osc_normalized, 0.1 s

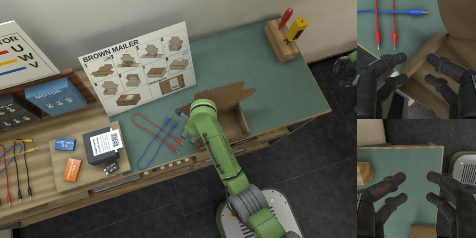R 552 -296 219, 9 0 -100, -100 0 -9, 30, tips 18 -23 147, 18 23 147, -18 23 146, -18 -23 146. L 545 289 104, 9 3 -100, 63 -78 3, 28, tips 18 22 146, 18 -22 146, -18 -22 146, -18 21 146. Base. Camera 303 429 1092, 29 -9 -95, -30 -95 0

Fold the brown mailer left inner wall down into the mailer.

[0.000, 0.000, 0.000, 0.000, 0.000, 0.000, 0.52, 0.000, 0.000, 0.000, 0.000, 0.000, 0.000, 0.000, 0.000, 0.000, 0.000, 0.000, 0.000, 0.005, 0.012, 0.004, -0.026, 0.024, 0.299, 0.55, 0.000, 0.000, 0.000, 0.000, 0.000, 0.000, 0.000, 0.000, 0.000, 0.000, 0.000, 0.000, 0.000, 0.000, 0.000]
